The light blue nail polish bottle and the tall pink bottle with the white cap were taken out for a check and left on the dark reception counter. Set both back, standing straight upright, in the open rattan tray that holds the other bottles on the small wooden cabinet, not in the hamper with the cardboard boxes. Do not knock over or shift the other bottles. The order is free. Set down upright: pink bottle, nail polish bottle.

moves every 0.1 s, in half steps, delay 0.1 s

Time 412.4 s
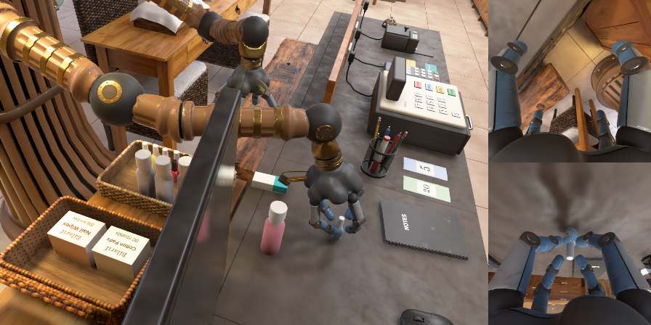C541 R572668399536593490579476556039t500471679i530500679m500530679r470500679e442601416 L514666504500600500466500406195t500610679i610500679m500390679r390500679e479628596

Rt500505500i494500500m500494500r506500500
Rt500505500i494500500m500494500r506500500
Rt500505500i494500500m500494500r506500500
Rt500505500i494500500m500494500r506500500
Rt500505500i494500500m500494500r506500500
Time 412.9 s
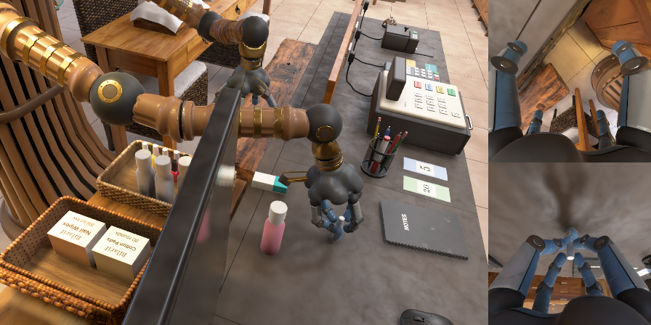C541 R572668399536593490579476556023t500479679i522500679m500521679r479500679e442601416 L514666504500600500466500406195t500610679i610500679m500390679r390500679e479628596

Rt500505499i494500499m500494499r506500499
Rt500505500i493500499m500493499r507500499
Rt500505500i498500499m500498499r502500499
Rt500502499i494500497m500495497r505500497
Rt500505496i489500493m500490494r511500494
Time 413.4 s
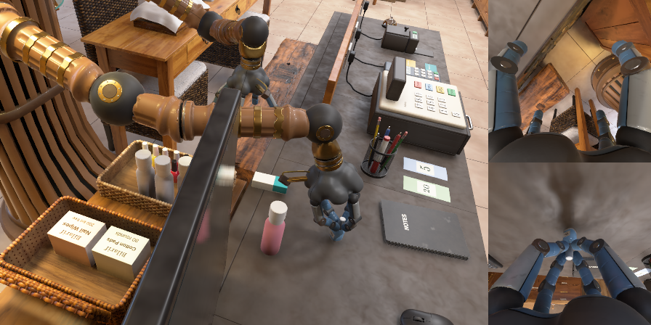C541 R572667399536593490579476556013t500485680i518500680m500518680r482500680e442601416 L514666504500600500466500406195t500610679i610500679m500390679r390500679e479628596

Ri487500493m500488493r512500493
R496496501m500489494r511500494
R496486501i492500496m499490495
R496472501
R496458501
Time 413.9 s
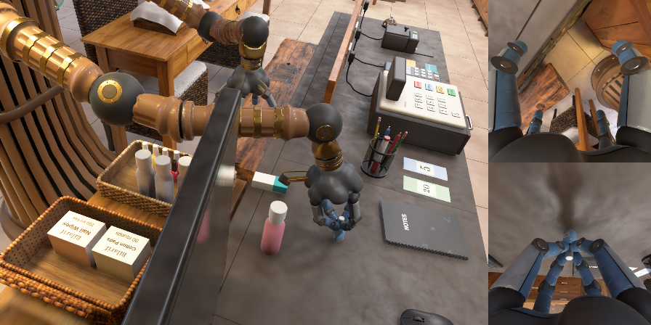C541 R572666399536593490579476556012t500484679i515500679m501516679r484500679e442601415 L515666504500600500466500406195t500610679i610500679m500390679r390500679e479628596

R496452501
R496454501
R496462499t500506496
R498478499
R498490501
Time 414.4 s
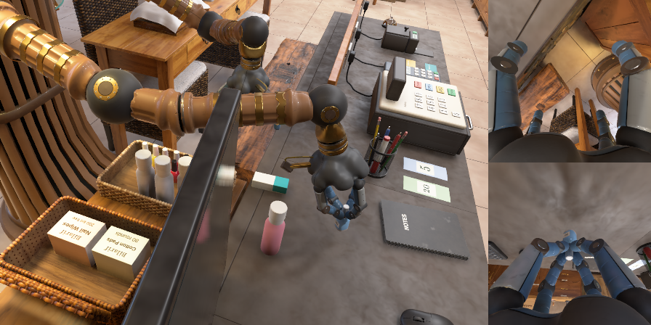C541 R572655399536593490579476556012t500484678i515499679m501516679r484499679e442597414 L514666504500600500466500406195t500610679i610500679m500390679r390500679e479628596

hold
Ri493501496m498491495
R496496499
R496480501500498500500
R493460502500494500500
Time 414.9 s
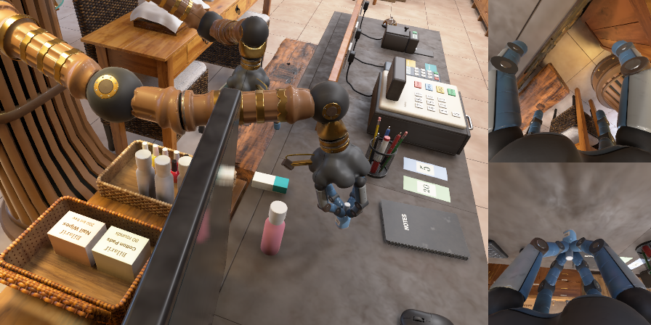C541 R572655399536593490579476556012t500484678i515500678m500516679r484499679e442597413 L514666504500600500466500406195t500610679i610500679m500390679r390500679e479628596

R489440503500490500500
R480428502500488500500e496474478
R464416508499482502500
R447412511499478502500t500508496i491501495m497489494r512501494
R430424517499476502500i490500495m497488493r513501493
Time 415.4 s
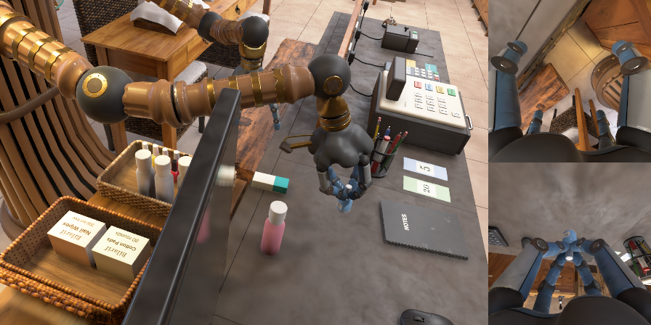C541 R565634401537593494570477567011t500485678i515500678m500515679r484499679e437594403 L514666504500600500466500406195t500610679i610500679m500390679r390500679e479629596

R417442519499474504500t500509495i489500494m498487493
R406460522501470504500r514501493e453524448
R399474524501468504500i490500495
R397486523501468504500
R396494525500466506500
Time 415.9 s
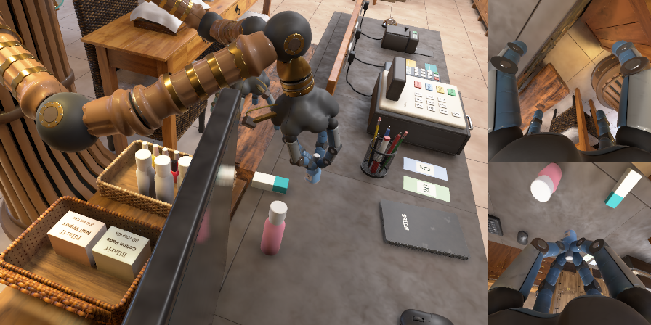C541 R542623406537593501552479583011t500485678i515500678m500515678r484499679e422604389 L514666504500600500466500406195t500610679i610500679m500390679r390500679e479629596

R396500525500466506500e448530465
R396500525500466506500e438506450
R396500525500464506500e430478435
R394498525500464506500e426464432
R394500525500464506500e433476446
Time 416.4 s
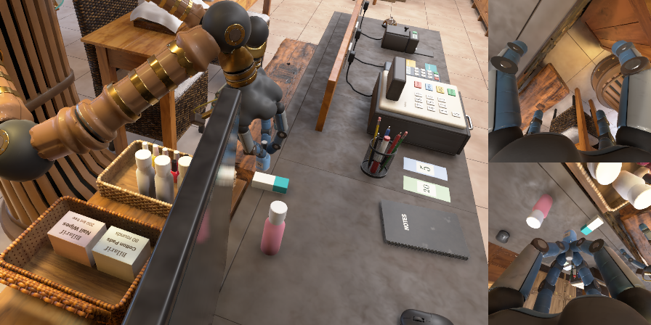C541 R514623413532594510524482595011t500485678i515500678m500515678r484499679e403605373 L514666504500600500466500406195t500610679i610500679m500390679r390500679e479629596

R396498525502464507500e433476453
R396500525502464507500e437480460
R396498525501466504500e434474461
R396500525501466504500e438482469
R396498525500468506500e442492476
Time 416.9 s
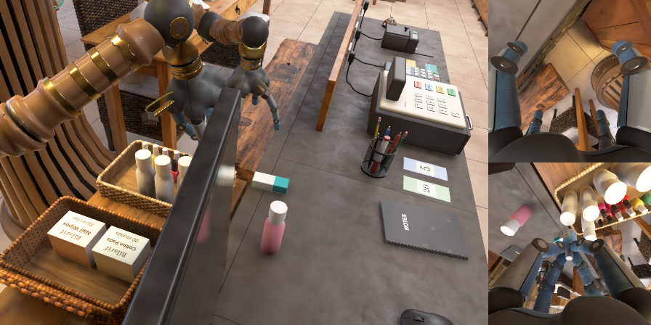C541 R486623420525595518493483598011t500485678i515500678m500515678r484499679e383599362 L514666504500600500466500406195t500610679i610500679m500390679r390500679e479629596

R396498527500470506500e439478473
R396498527501470504500e437474475
R396498527501472504500
R398498528501474504500e447506490
R398500528501478504500e436476483
